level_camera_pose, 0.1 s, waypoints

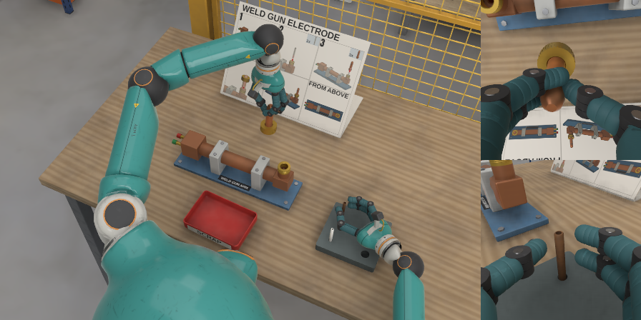R 243 1290 841, -51 18 84, 86 1 52, 23, tips 0 -21 145, 12 20 146, -12 20 146. L 39 1126 1049, 0 100 -1, -82 0 58, 2, tips 0 9 144, 12 -2 143, -12 -19 148. Base. Camera 1356, -2 79 62, 100 3 0
R561823460449518584586501552023t500500500i500500500m500500500 L510782512500600499418500558002t500500500i500500500m500500500 B500500500

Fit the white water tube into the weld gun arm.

R563818445449518584586501552023 L510781512500600499418500558000t500486493i500493503m500528486
